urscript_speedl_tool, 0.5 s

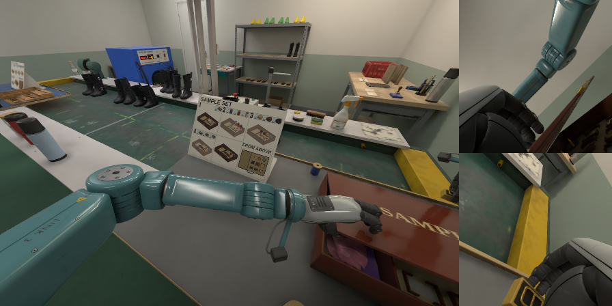R 700 387 299, 6 98 -17, 80 5 60, 31, tips 15 24 124, 21 69 125, 4 71 125. L 269 325 159, 73 68 -6, -68 73 6, 36, tips 15 -22 124, 21 -73 125, 4 -73 125. Base. Head 0 37. Camera 491, 0 60 80, 100 0 0

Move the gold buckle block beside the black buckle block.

speedl(in_tool([0.114, -0.074, -0.106, -0.06, -0.02, -0.35]), a=5) # right
rq_move(213) # right
set_thumb([0.000, 0.000, 0.000]) # right
set_index([0.000, 0.000, 0.000]) # right
set_middle([0.000, 0.000, 0.000]) # right
speedl(in_tool([0.000, 0.000, 0.000, 0.00, 0.00, 0.00]), a=5) # left
rq_move(164) # left
set_thumb([0.000, 0.000, 0.000]) # left
set_index([0.000, 0.000, 0.000]) # left
set_middle([0.000, 0.000, 0.000]) # left
set_base([0.000, 0.000, 0.000])
set_head([0.00, 0.00])
